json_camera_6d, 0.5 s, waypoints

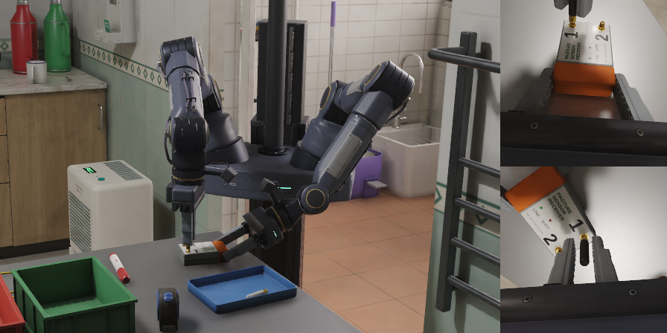R -129 148 1759, -2 96 27, -14 27 -95, 18. L -56 179 1811, -87 48 -14, -29 -27 92, 64. Camera 1504, 2 -96 -27
{"right": {"position": [-0.129, 0.148, 1.759], "rotation": [0.990, 0.058, -0.132, -0.142, 0.266, -0.953], "gripper": 0.018}, "left": {"position": [-0.056, 0.179, 1.811], "rotation": [-0.402, -0.837, -0.371, -0.291, -0.267, 0.919], "gripper": 0.064}}

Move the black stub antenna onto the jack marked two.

{"right": {"position": [-0.130, 0.148, 1.759], "rotation": [0.703, 0.214, -0.678, -0.710, 0.176, -0.682], "gripper": 0.007}, "left": {"position": [-0.056, 0.179, 1.811], "rotation": [-0.400, -0.838, -0.370, -0.291, -0.267, 0.919], "gripper": 0.054}}
